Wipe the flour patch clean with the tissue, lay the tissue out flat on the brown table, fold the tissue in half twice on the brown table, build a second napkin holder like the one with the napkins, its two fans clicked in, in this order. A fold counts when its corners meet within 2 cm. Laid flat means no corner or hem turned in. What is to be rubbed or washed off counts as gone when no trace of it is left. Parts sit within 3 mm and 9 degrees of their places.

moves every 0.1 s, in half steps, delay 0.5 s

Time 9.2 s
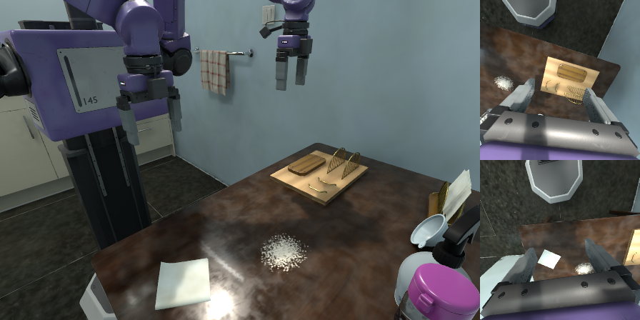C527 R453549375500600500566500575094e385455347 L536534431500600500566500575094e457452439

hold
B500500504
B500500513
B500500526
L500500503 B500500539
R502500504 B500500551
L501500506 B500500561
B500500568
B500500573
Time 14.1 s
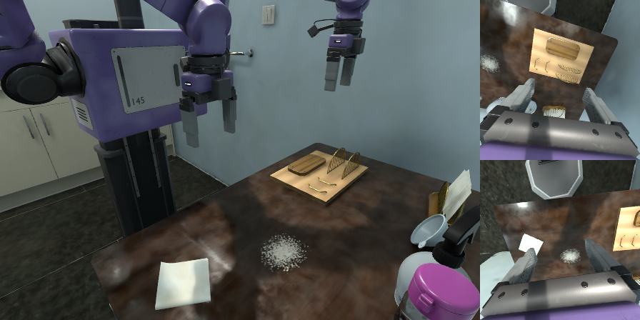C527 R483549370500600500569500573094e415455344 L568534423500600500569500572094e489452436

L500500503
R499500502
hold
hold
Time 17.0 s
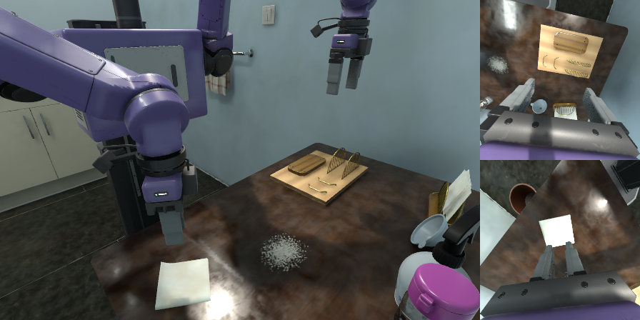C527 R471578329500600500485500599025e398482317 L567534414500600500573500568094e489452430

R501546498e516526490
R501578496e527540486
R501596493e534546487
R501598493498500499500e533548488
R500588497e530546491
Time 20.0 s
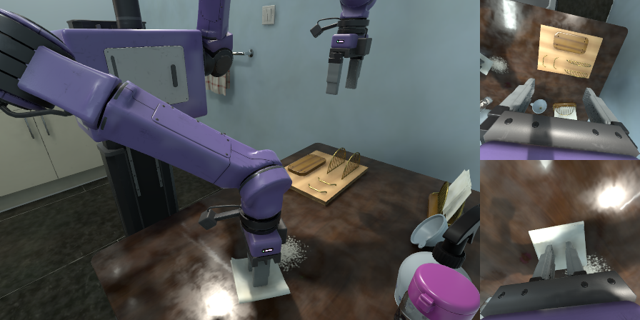C527 R509605330499600499480501598024e435507326 L567534414500600500573500568094e489452430

R556508574
R534508572501496498500
R494508545
R457508509
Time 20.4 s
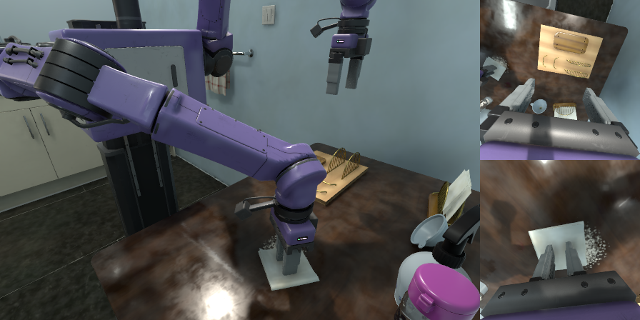C527 R523605337499600500480500598024e446514336 L567534414500600500573500568094e489452430

R432506473500498500500
R424506448
R423506437502496501500
R424506438
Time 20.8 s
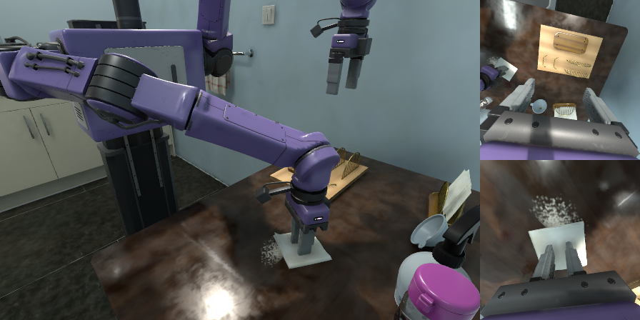C527 R532605349500600499478501597024e454520349 L567534414500600500573500568094e489452430

R429506467
R436506502499498502500
R475508537499496502500
R517508558
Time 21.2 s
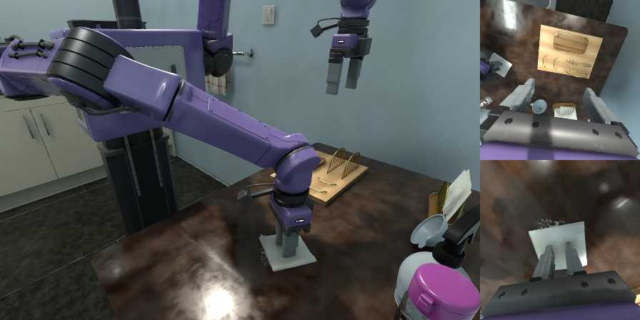C527 R521605345501600499477501597025e449512340 L567534414500600500573500568094e489452430

R551508567
R565508569
R565508572502498501500
R556508577500496500500
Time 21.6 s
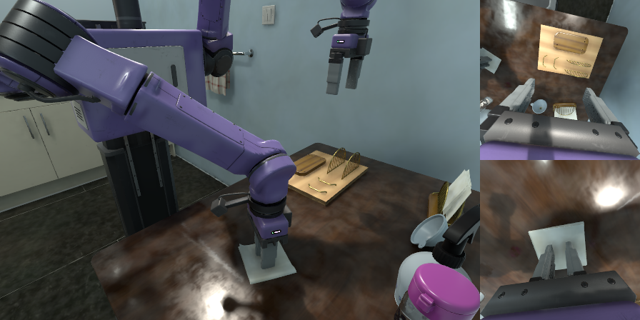C527 R510605340501600500475501597024e441505332 L567534414500600500573500568094e489452430

R525508583
R491506586
R469508578500498500500
R464508566
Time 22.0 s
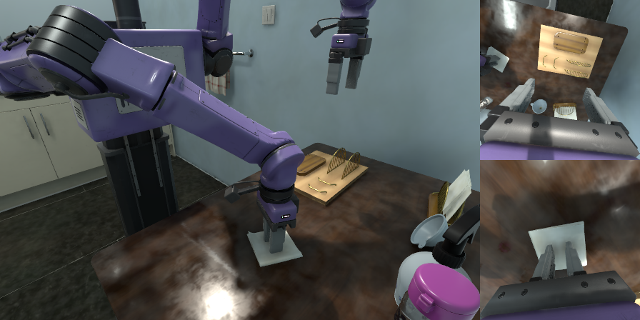C527 R518605351500600499474501597024e446506338 L567534414500600500573500568094e489452430

R473506542
R484508523
hold
hold
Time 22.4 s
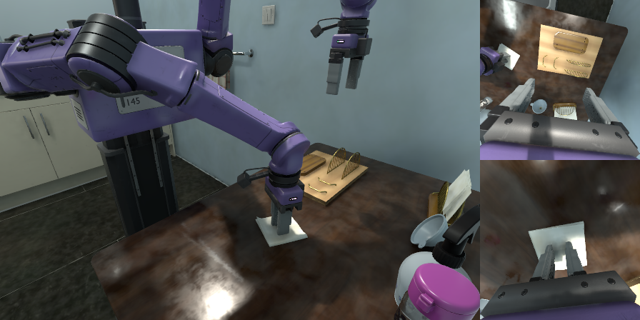C527 R522605364500600499472501596024e452507347 L567534414500600500573500568094e489452430

hold
R497498503 L498508490496514502500
R497488503 L497518479490530502497
R496474502500498500500 L492528465485548503500
